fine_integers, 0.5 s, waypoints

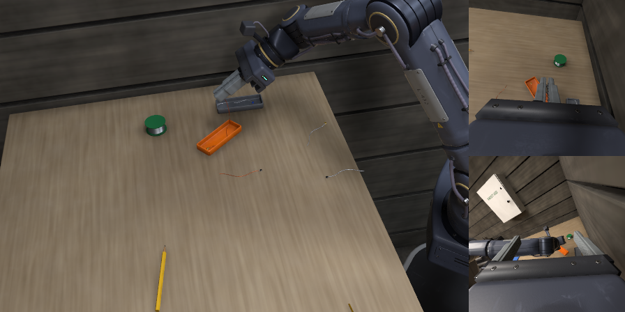R 465 -68 351, 58 81 -7, 73 -55 -41, 110. L 631 203 112, 58 55 -60, 69 -72 0, 4. Camera 3 1052 903, 43 -60 -68, -84 -54 -5
46538,-6797,35093,-17600,-4768,-13134,11000,63063,20297,11171,-23630,-9440,-11851,359

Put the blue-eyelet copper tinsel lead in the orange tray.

46519,-6814,35092,-17596,-4776,-13142,11000,62703,22669,7724,-23628,-9428,-11854,16
